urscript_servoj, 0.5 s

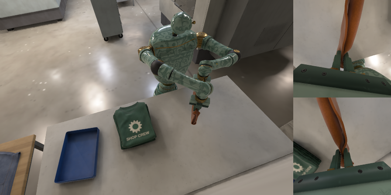R joints 118 5 -119 58 -86 96 -130, 588 -64 1058, 0 1 -100, 57 82 0, 11. L joints 99 19 -80 101 137 -124 91, 438 39 1061, 0 0 -100, -57 -82 0, 10. Torso joints 324. Base. Camera 971 -475 1853, -60 13 -79, 31 95 -7
servoj([2.0637, 0.0942, -2.0830, 1.0048, -1.5038, 1.6696, -2.2748]) # right
rq_move(230) # right
servoj([1.7307, 0.3319, -1.3983, 1.7621, 2.3931, -2.1708, 1.5961]) # left
rq_move(232) # left
set_torso([0.324])
set_base([0.000, 0.000, 0.0000])

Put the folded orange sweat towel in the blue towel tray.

servoj([2.0176, -0.0245, -2.1018, 0.7595, -1.5022, 1.7532, -2.6454]) # right
rq_move(236) # right
servoj([1.7675, 0.2666, -1.4280, 1.7062, 2.3835, -2.1220, 1.8099]) # left
rq_move(237) # left
set_torso([0.323])
